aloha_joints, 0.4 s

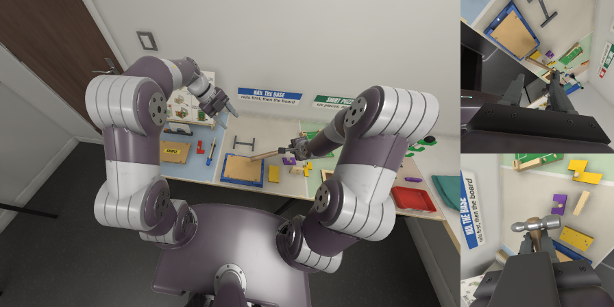R joints 10 19 18 126 -20 -19 79, 474 -234 190, 58 2 -82, -75 -37 -54, 19. L joints 2 2 31 83 -143 -69 24, 448 73 365, 2 -56 -83, 65 -62 44, 52. Torso joints 701. Base. Camera 13 9 804, 54 7 -84, 14 -99 0
[0.027, 0.041, 0.537, 1.443, -2.490, -1.200, 0.411, 0.55, 0.168, 0.323, 0.318, 2.202, -0.349, -0.332, 1.387, 0.21, 0.701, 0.000, 0.000, 0.000]

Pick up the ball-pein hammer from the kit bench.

[0.028, 0.040, 0.537, 1.443, -2.490, -1.200, 0.411, 0.55, 0.140, 0.350, 0.377, 2.279, -0.409, -0.644, 1.685, 0.11, 0.701, 0.000, 0.000, 0.000]
